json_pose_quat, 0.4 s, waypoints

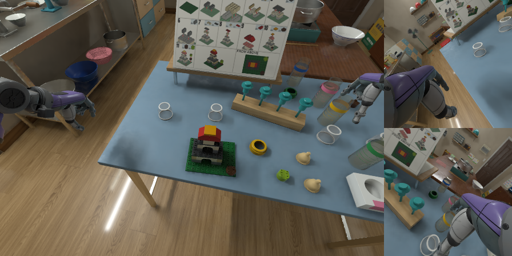R 544 -481 913, 0 1 -100, 97 -23 0, 72, tips 15 -12 123, 15 106 124, 6 44 74, -10 40 66. L 531 340 859, 0 0 -100, -97 26 0, 27, tips 14 -18 124, 15 -76 125, 7 -43 74, -10 -41 66. Base. Head 0 52. Camera 170 0 1279, 62 0 -79, 0 -100 0
{"right": {"position": [0.544, -0.481, 0.913], "rotation": [0.002, -0.785, -0.619, -0.005], "gripper": 0.072, "thumb": [0.015, -0.012, 0.123], "index": [0.015, 0.106, 0.124], "middle": [0.006, 0.044, 0.074], "ring": [-0.010, 0.040, 0.066]}, "left": {"position": [0.531, 0.340, 0.859], "rotation": [0.000, -0.608, 0.794, -0.003], "gripper": 0.027, "thumb": [0.014, -0.018, 0.124], "index": [0.015, -0.076, 0.125], "middle": [0.007, -0.043, 0.074], "ring": [-0.010, -0.041, 0.066]}, "base": [0.000, 0.000, 0.000], "head": [-0.001, 0.906]}

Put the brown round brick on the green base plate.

{"right": {"index": [0.015, 0.105, 0.124], "ring": [-0.010, 0.040, 0.065]}, "left": {"position": [0.531, 0.339, 0.859], "thumb": [0.014, -0.017, 0.124], "ring": [-0.010, -0.041, 0.065]}, "base": [0.009, -0.067, 0.039]}
